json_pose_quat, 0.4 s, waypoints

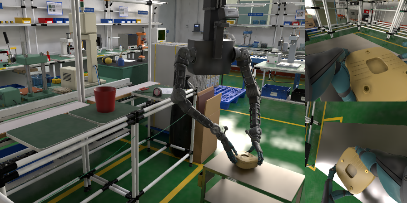R 432 56 565, 5 95 -32, 56 -29 -78, 29, tips 55 104 74, 26 144 97, 4 153 102, -18 144 98. L 459 146 483, 9 -56 -82, -99 -16 0, 96, tips 2 25 114, 20 -123 113, 4 -119 117, -12 -115 116. Base. Camera 1924 -991 1442, -92 25 -30, 26 97 1
{"right": {"position": [0.432, 0.056, 0.565], "rotation": [0.552, -0.781, -0.225, -0.189], "gripper": 0.029, "thumb": [0.055, 0.104, 0.074], "index": [0.026, 0.144, 0.097], "middle": [0.004, 0.153, 0.102], "ring": [-0.018, 0.144, 0.098]}, "left": {"position": [0.459, 0.146, 0.483], "rotation": [0.193, 0.726, -0.620, 0.225], "gripper": 0.096, "thumb": [0.002, 0.025, 0.114], "index": [0.020, -0.123, 0.113], "middle": [0.004, -0.119, 0.117], "ring": [-0.012, -0.115, 0.116]}, "base": [0.000, 0.000, 0.000]}

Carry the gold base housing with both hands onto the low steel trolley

{"right": {"position": [0.427, 0.069, 0.568], "rotation": [0.572, -0.768, -0.223, -0.185], "gripper": 0.014, "middle": [0.003, 0.137, 0.117], "ring": [-0.018, 0.134, 0.107]}, "left": {"position": [0.463, 0.137, 0.485], "rotation": [0.188, 0.731, -0.615, 0.229], "thumb": [0.015, 0.025, 0.115], "index": [0.021, -0.118, 0.116], "ring": [-0.012, -0.116, 0.117]}}
